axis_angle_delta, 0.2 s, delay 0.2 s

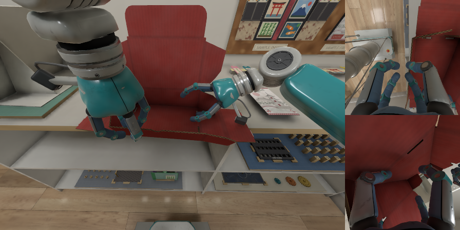R 448 -65 842, 10 81 -58, 0 59 81, 76, tips 0 -38 122, 51 0 123, 0 52 123, -59 0 123. L 315 87 887, 10 1 -100, 75 66 8, 22, tips 0 19 122, 17 0 122, 0 -17 122, -16 0 122. Base. Head 0 42. Camera 159 0 1064, 74 0 -67, 0 -100 0

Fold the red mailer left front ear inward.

right position: -0.2 0.0 -1.1; rotation: 0.37 0.85 -0.38 0.7; gripper: 9.4; thumb: 0.0 -1.7 0.1; index: 0.0 0.0 0.0; middle: 0.0 0.0 0.0; ring: 0.7 0.0 0.1
left position: -1.4 -4.1 -2.8; rotation: 0.00 -0.70 -0.72 2.1; gripper: 2.7; thumb: 0.0 0.2 0.1; index: 0.3 0.0 0.1; middle: 0.0 -0.3 0.1; ring: -0.3 0.0 0.1
base: 0.0 0.0 0.0
